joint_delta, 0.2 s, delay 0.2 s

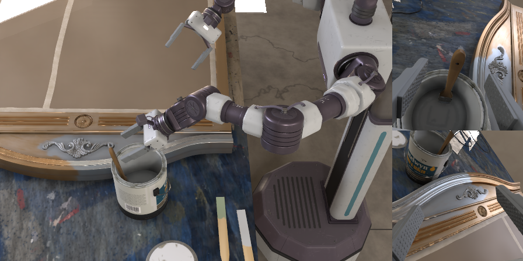R joints 77 37 -52 118 -66 -24 -117, 588 -18 345, 60 63 -49, 74 -22 63, 104. L joints 110 43 -116 88 -42 -25 -46, 752 310 280, 80 7 -60, 8 -100 -1, 80. Torso joints 690. Camera 571 1236 1462, -2 -64 -77, -100 1 2

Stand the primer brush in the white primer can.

R500499500498500500499500 L582547529628377494583524
